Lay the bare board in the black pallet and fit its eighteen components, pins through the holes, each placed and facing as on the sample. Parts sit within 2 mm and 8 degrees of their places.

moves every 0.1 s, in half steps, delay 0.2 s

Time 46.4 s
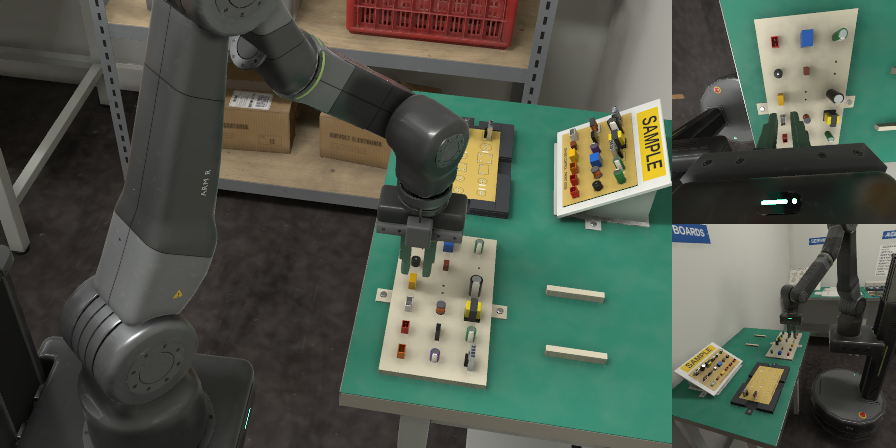C544 R527732456500600500598500482018e471604433

R497504492
hold
hold
hold
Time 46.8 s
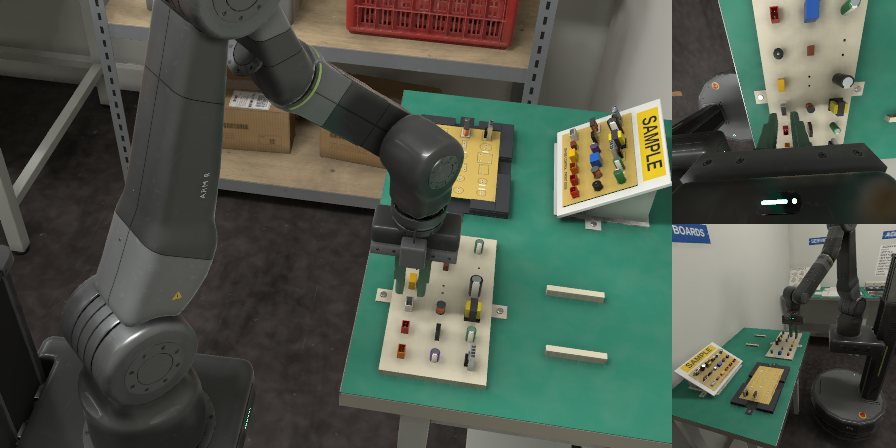C544 R526735452500600500598500482018e471604431

hold
R500500500
hold
hold
R500500498
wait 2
R500516498
R500532498
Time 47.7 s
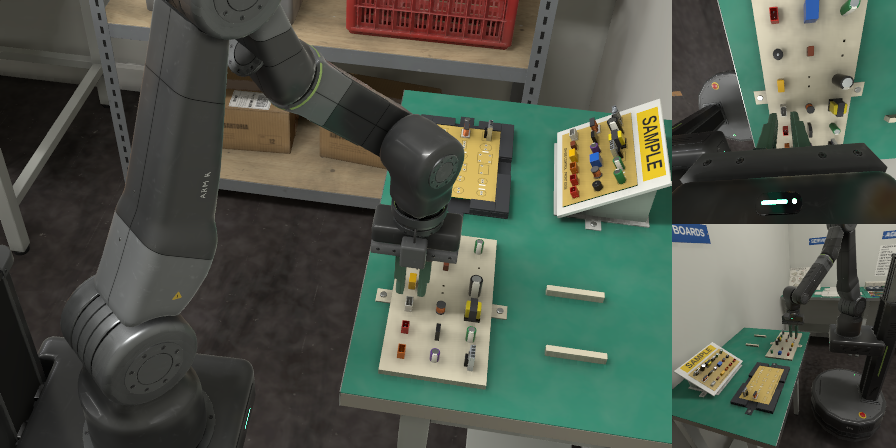C544 R526735452500600500598500482018e472604431

R500538500
R500534500
R498520498
R498506498
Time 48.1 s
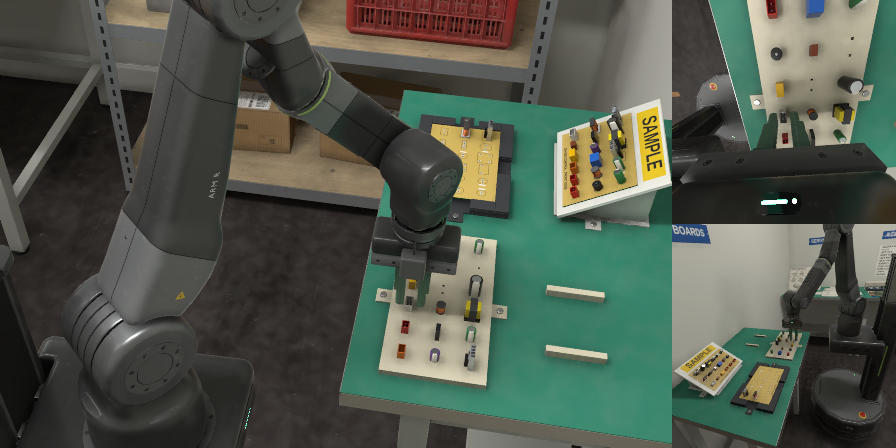C544 R526741452500600500598500482018e476606434

hold
R498500498500500500489
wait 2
R500498498
hold
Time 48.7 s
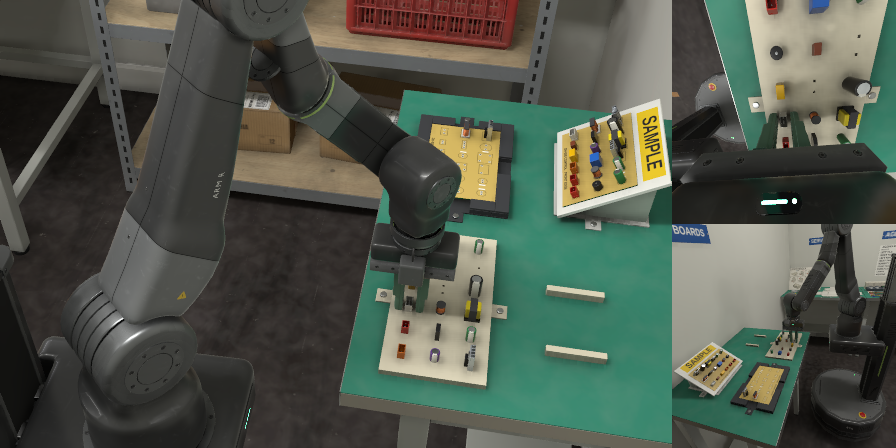C544 R526743452500600500598500482018e478607436

hold
hold
R500500500500500500497
hold
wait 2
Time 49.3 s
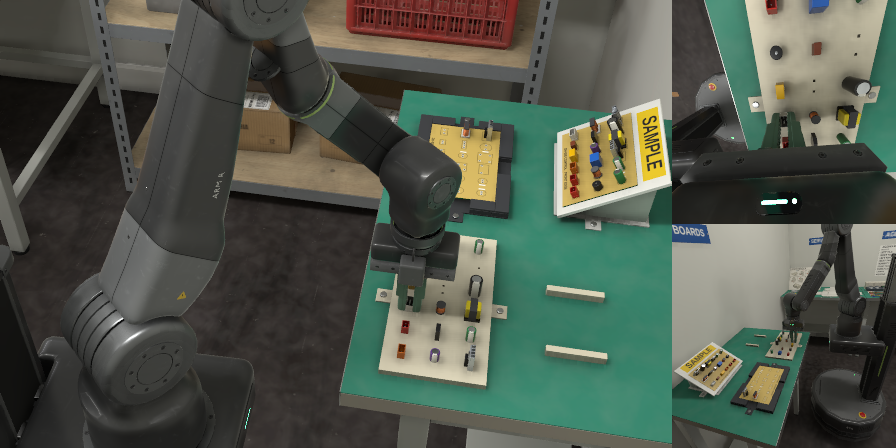C544 R526743452500600500598500482009e478607436

R500472498
R500448504
R504442532
R513454565
R519474589
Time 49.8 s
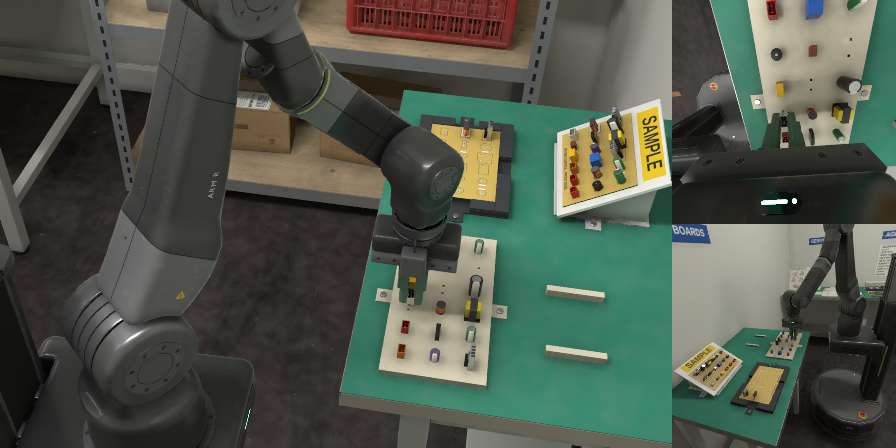C544 R526738453500600500598500482009e474605433

R520492599
R520498603
R520498605
R520498603
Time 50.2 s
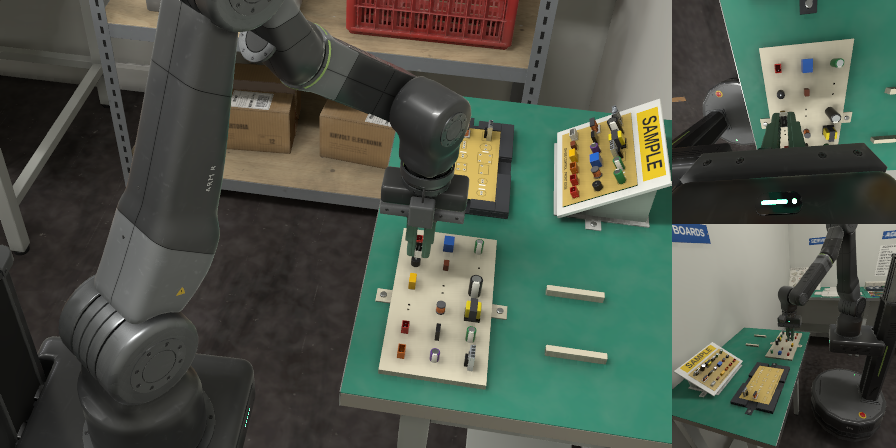C544 R530731470500600499598500482009e473607439

R520500601
R522498601
R520498603
R520498603
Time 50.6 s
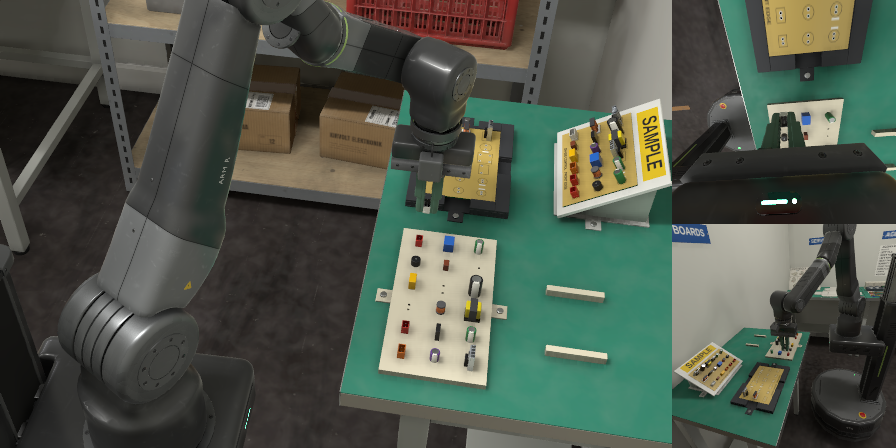C544 R535731492500600499598500482009e478613451

R520498603
R522498603
R520498601
R520498601
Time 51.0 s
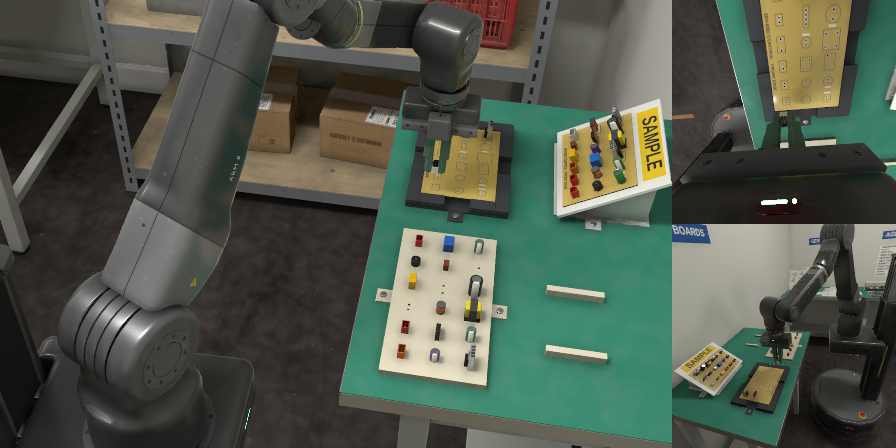C544 R540731515500600499598500482009e482622464

R520498601
R519500595
R516506583
R510518553
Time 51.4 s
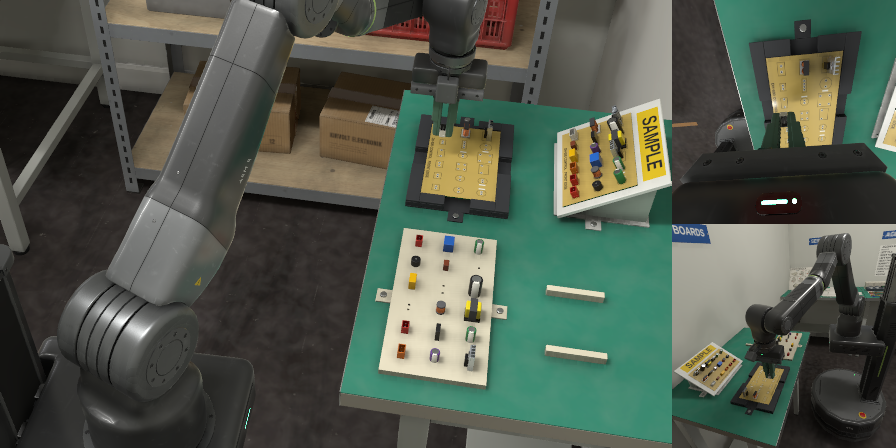C544 R544731534500600499598500482009e486634477

R504528526
R500520506
hold
hold
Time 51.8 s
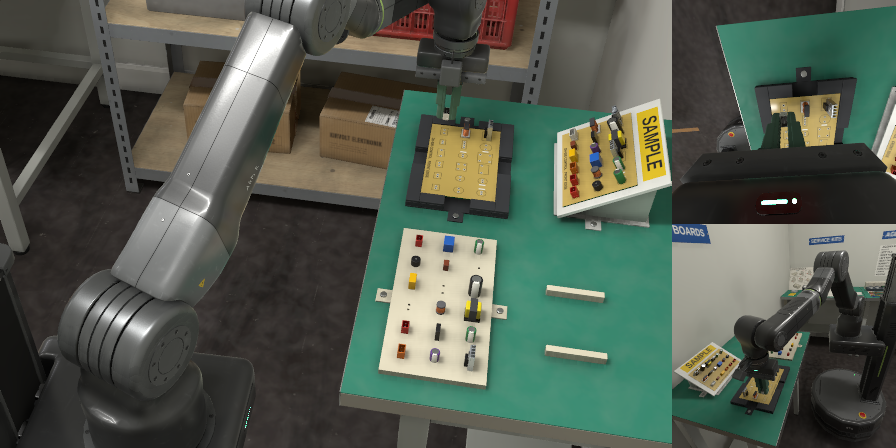C544 R547734549500600499598500482009e488645485

hold
hold
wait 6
R498508496
R498518496
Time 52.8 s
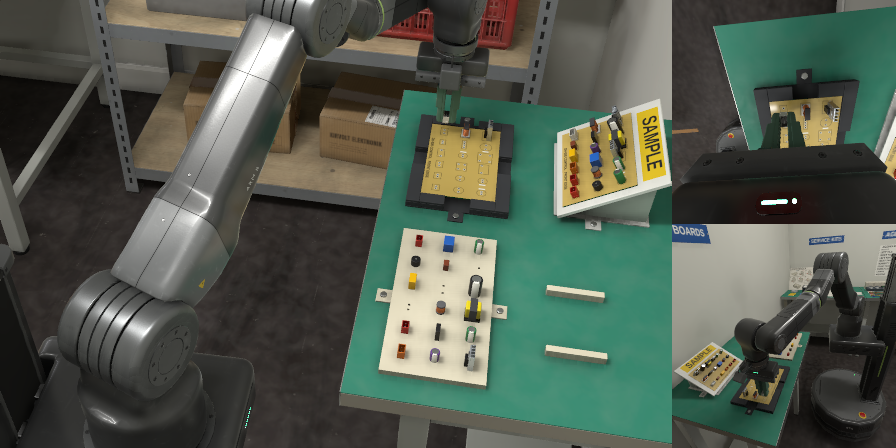C544 R547736550500600500598500482009e488646485

R498522498
R498516498
R498510498
R500508498
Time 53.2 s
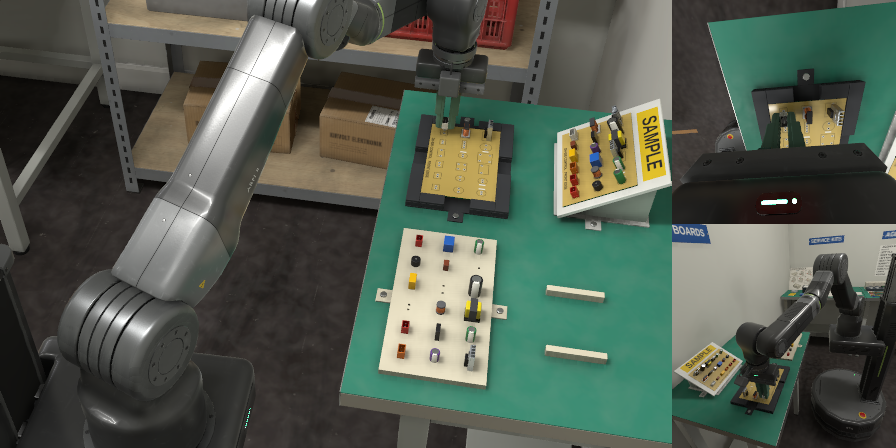C544 R547740550500600500598500482009e489647486

R500508498
R498506498
R498502498
hold
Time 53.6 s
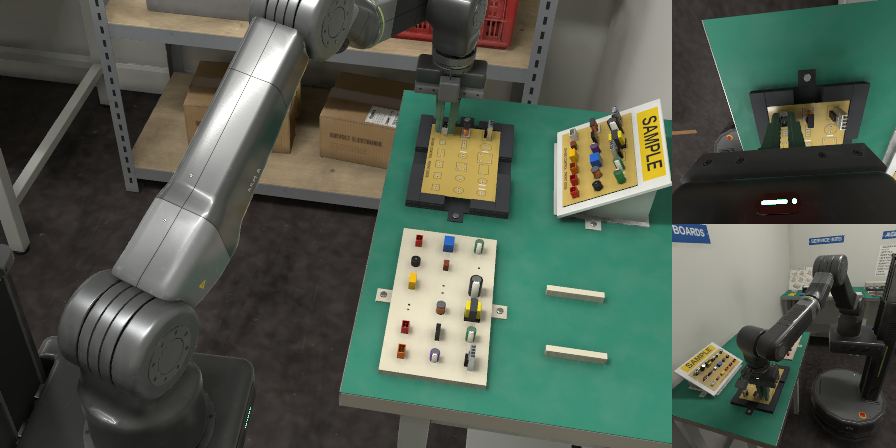C544 R547742550500600500598500482009e489647486

hold
R500498498500500500505
hold
hold
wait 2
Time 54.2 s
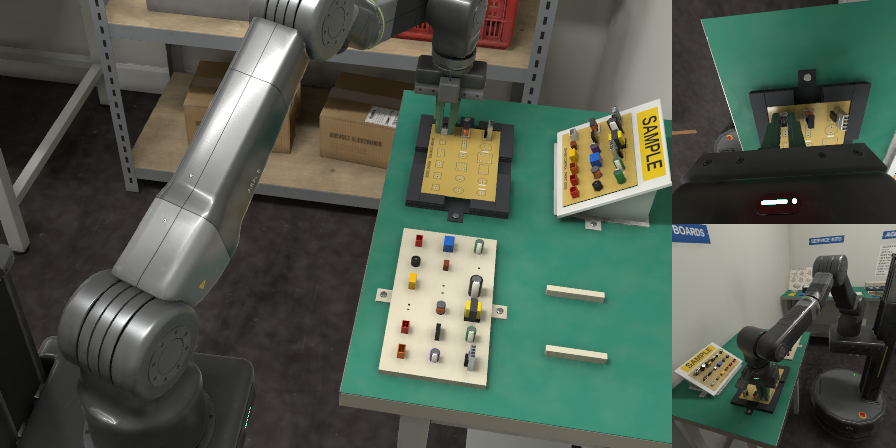C544 R547742549500600500598500482014e489648486

hold
R498472498
R497450492
R499446462
R502460426
R503474404
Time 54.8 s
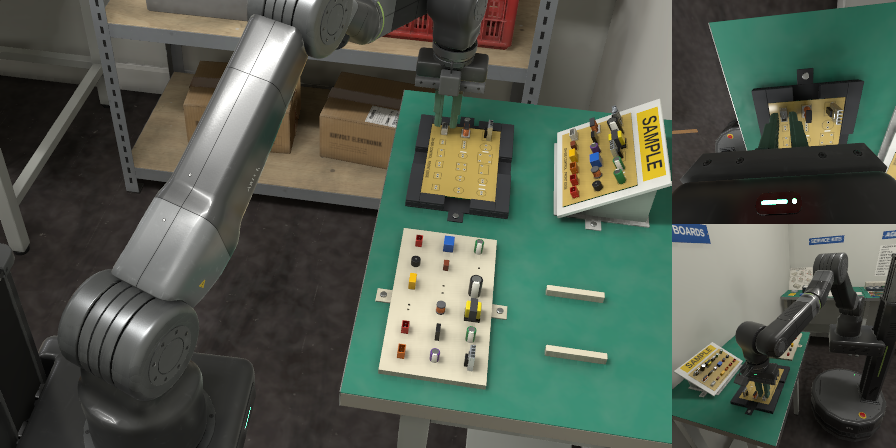C544 R547737549500600500598500482014e488645485

R502490396500500500512
R502498396
R504500393500500500500
R502498394
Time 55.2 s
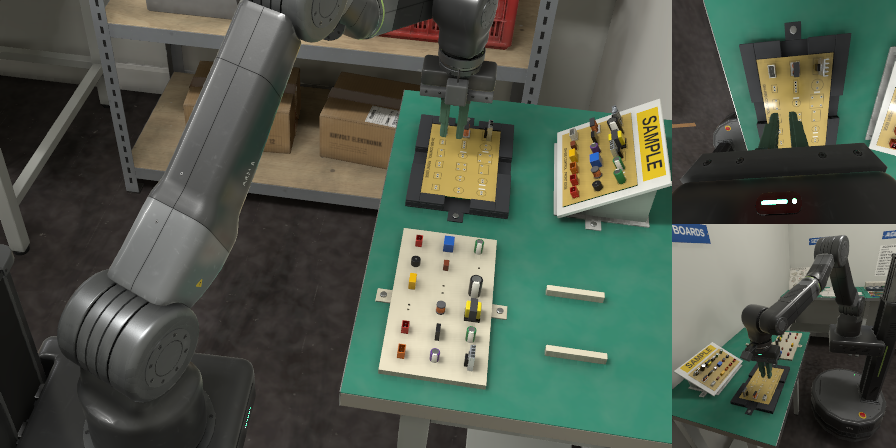C544 R548731531500600500598500482014e487632473

R502498394
R502498396
R504498395
R504498393
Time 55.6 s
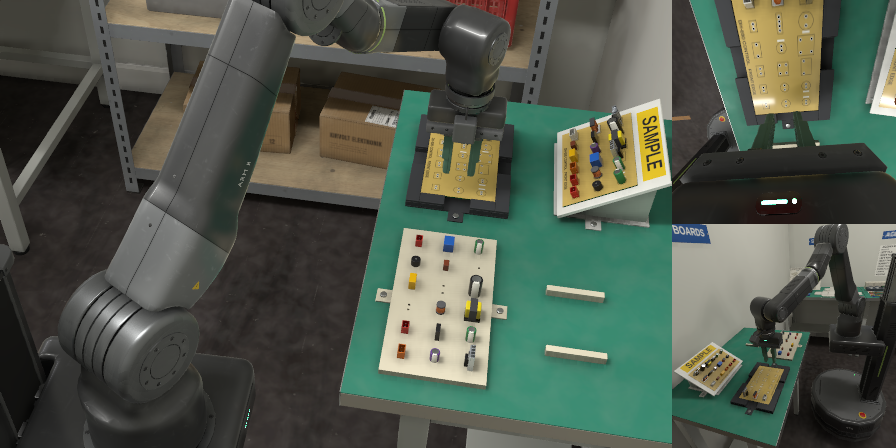C544 R548732508500600500598500482026e486622461

R502498394
R502498394
R502498396
R502498398
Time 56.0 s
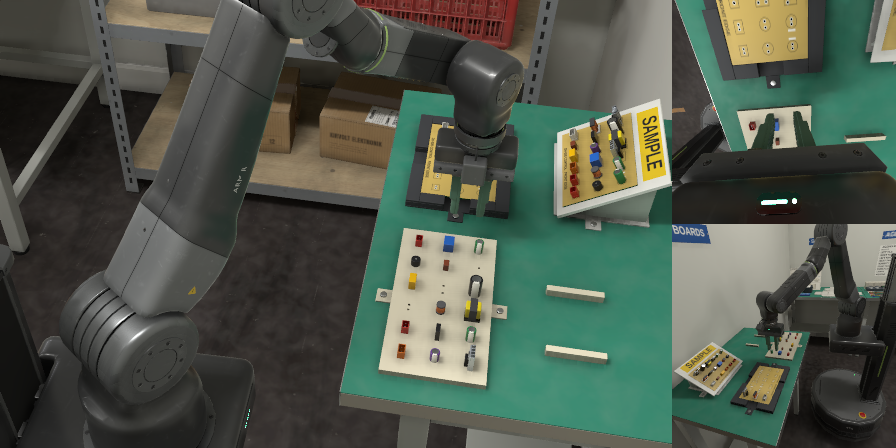C544 R549732489500600500598500482026e486616449

R503500404
R502510428
R501520456
R498514480
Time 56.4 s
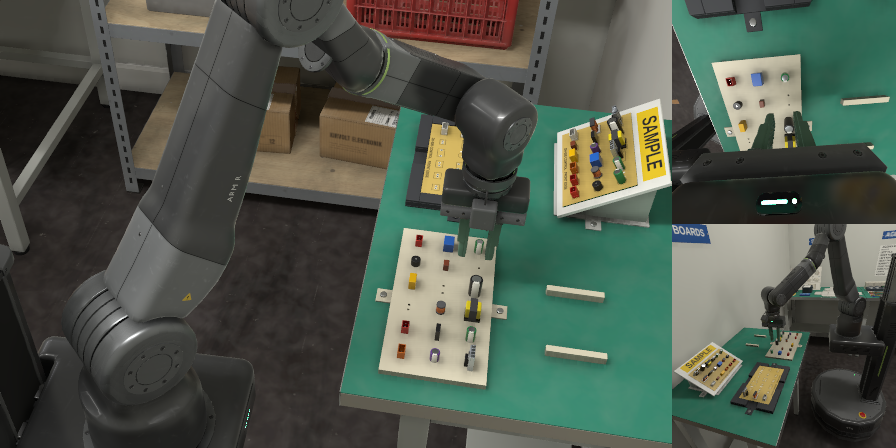C544 R550732467500600500598500482026e485611439

R498504494
hold
hold
R498516498
